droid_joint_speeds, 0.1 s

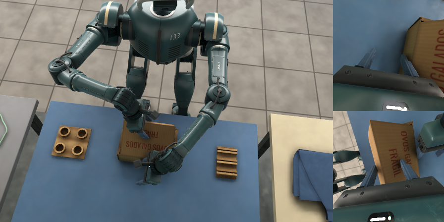R joints 98 23 -78 87 -76 87 -22, 475 -3 126, 1 34 -94, 100 -2 0, 65. L joints 92 6 -90 39 -63 76 -61, 623 -6 38, 0 -50 -86, -100 1 -1, 70. Torso joints 242. Base. Camera 959 85 1189, -47 -2 -88, -11 99 4

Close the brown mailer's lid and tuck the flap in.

[-0.05, 0.07, -0.05, 0.18, -0.21, -0.18, 0.08, 0.41, 0.00, 0.00, 0.00, 0.00, 0.00, 0.00, 0.00, 0.36, 0.000, 0.000, 0.000, 0.00]
